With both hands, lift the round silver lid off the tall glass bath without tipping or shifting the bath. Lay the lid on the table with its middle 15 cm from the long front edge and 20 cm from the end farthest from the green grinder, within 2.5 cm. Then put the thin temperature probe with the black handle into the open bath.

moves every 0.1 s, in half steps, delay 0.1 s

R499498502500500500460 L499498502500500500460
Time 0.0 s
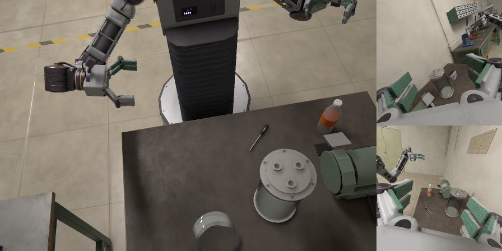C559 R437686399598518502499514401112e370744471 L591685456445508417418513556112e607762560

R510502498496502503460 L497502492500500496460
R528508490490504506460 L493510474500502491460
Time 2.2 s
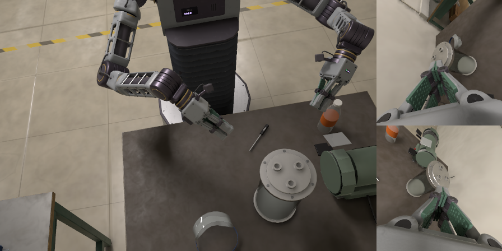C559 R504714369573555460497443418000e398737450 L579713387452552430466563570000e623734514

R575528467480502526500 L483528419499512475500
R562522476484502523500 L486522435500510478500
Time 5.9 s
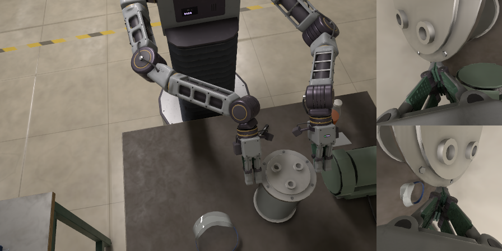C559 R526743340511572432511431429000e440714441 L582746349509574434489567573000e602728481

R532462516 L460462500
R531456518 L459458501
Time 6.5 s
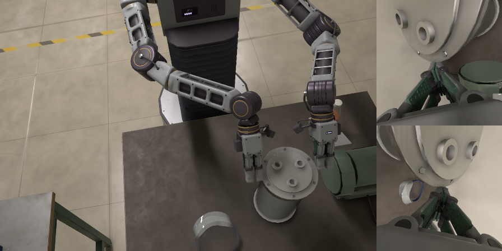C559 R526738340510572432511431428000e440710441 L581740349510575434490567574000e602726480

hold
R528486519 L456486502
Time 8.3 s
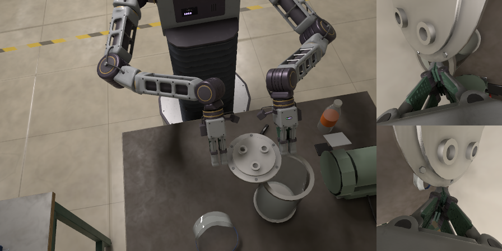C559 R498737355509572431511431429000e406719442 L554740363511574434489567574000e600731481

R483488543 L407490533
R481488542 L407490533
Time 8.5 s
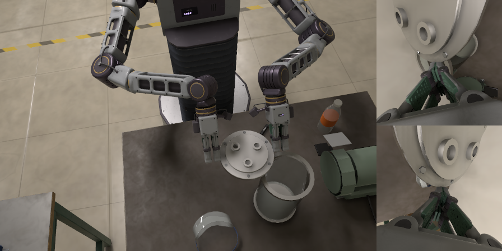C559 R492737359509572431511431429000e399720443 L548740366511574434489567574000e599732480

R483490543 L408490531e470516485
R483490543 L408490534e467518485
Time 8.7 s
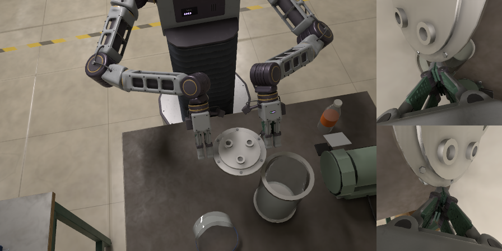C559 R487737361509572431511431429000e394720445 L542740369511574434489567574000e597732479

R483490543 L408490534
R483490543 L408488534
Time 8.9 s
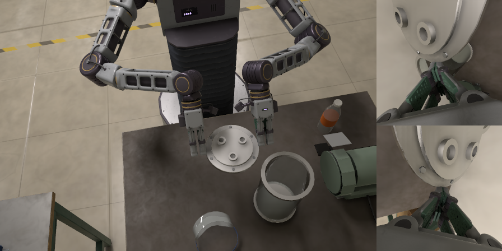C559 R481737365509572431511431429000e388721447 L537740372511574434489567574000e595734478

R483492543 L408490534
R484490541 L408488534
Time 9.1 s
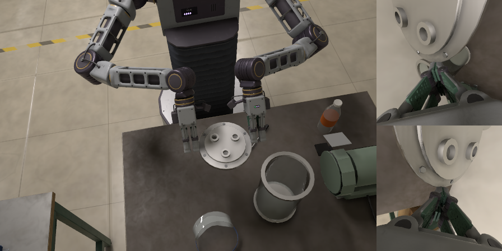C559 R475737368509572431511431429000e382721450 L531740375511574434489567574000e593734477

R484490541 L408490534e479486480
R485492542 L410490535e481482479
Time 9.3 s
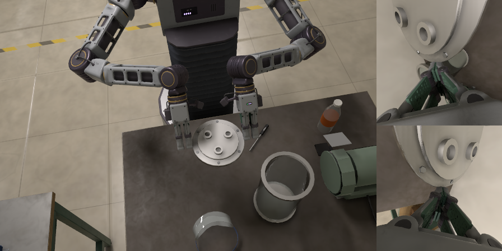C559 R469737371509572431511431429000e376721453 L525740378511574434489567574000e590735476

R485490542 L410488535e480480478
R485490542 L409490537e478478477
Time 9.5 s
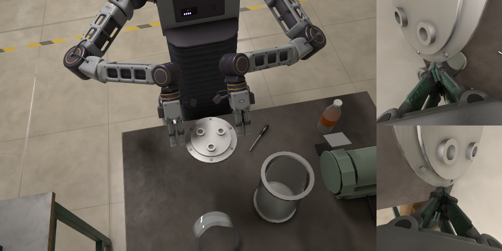C559 R464737374509572431511431429000e371721457 L519740381512574434490567574000e590732474

R485490542 L409488537e472484479
R485494542 L411492538e472482479
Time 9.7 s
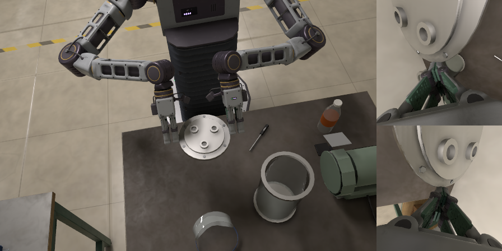C559 R458737377509572431511431429000e365720461 L514740384512574434489567573000e588729472

R485498542 L412496536e473476477
R485510542 L412508536e475476478
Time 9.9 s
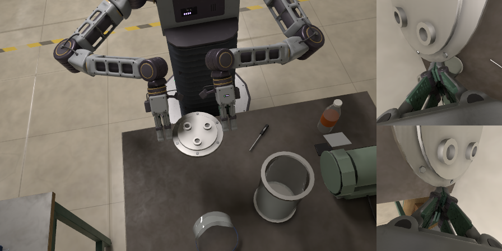C559 R452737380509572431511431429000e360719465 L508740387512574434489567573000e586727470

R485522542 L411520538e471490483
R487540543 L411536538e463510488
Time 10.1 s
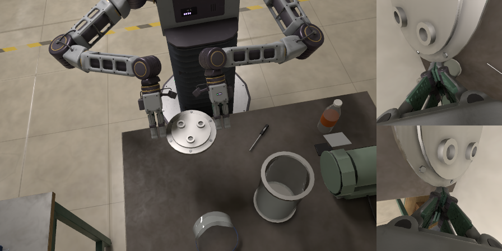C559 R446739383509572431511431429000e355718470 L502742390512574434490567573000e585724468

R487554543 L411550538e465510489
R487570543 L413566539e465510489
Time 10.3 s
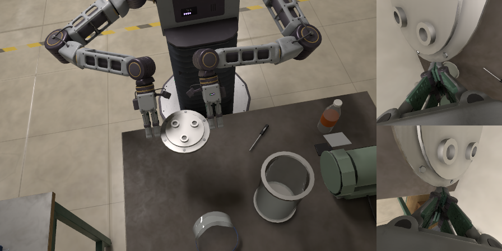C559 R441743386509572431511431429000e350716477 L496747393512574434490567573000e582725467

R487580543 L413574539499512511500e464514491
R487584543 L413580539e459508488
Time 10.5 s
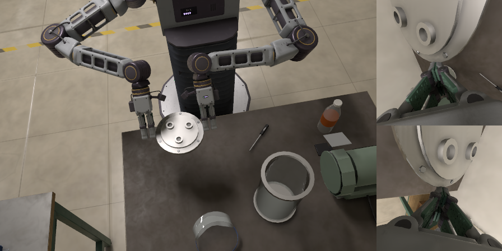C559 R435752389509572431511431429000e345715484 L491755396512574434490567573000e579725466

R488584541 L414580537e454510488
R491584540 L416580536e451504486
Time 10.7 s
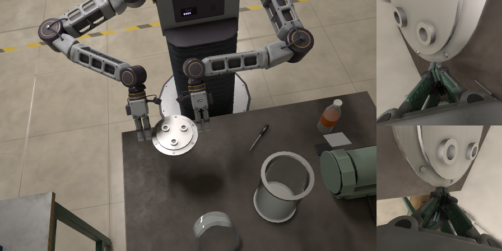C559 R431759392509572431511431429000e342714490 L486762399511574434490567574000e576726465

R493584539 L418580537500510509500e447496484
R499582538 L423578532e446494486
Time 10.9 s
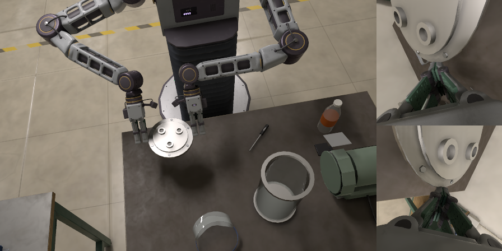C559 R424772395508572431511431429000e339713495 L479775402511574434490567574000e571727464

R502584535 L428580531e446496488
R509584531 L434580527e446492488
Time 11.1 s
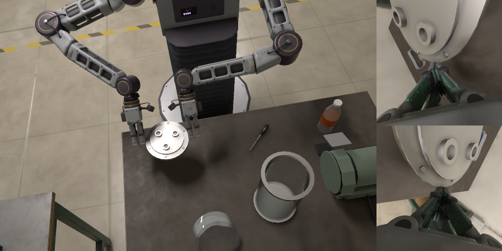C559 R419782398508572431511431429000e338712498 L475785405511574434490567574000e566726462

R515580528 L440574525e446496491
R525550522 L451542517
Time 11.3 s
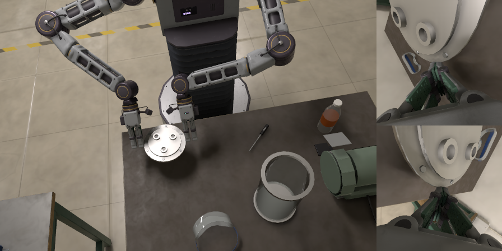C559 R415792400509572431511431429000e338713499 L471796407511574434490567574000e560725461

R535518516e505522498 L460512513
R541502512e504522502 L466498510
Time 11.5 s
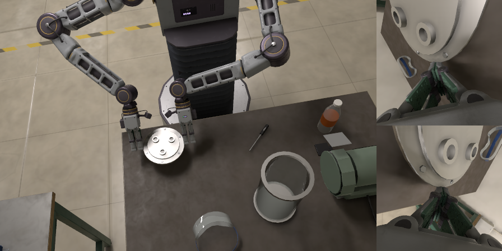C559 R413800401509572431511431429000e338714499 L469803408511574434490567574000e557726461

R541502512e505526503 L466498510
R542502510e504528506 L464498509
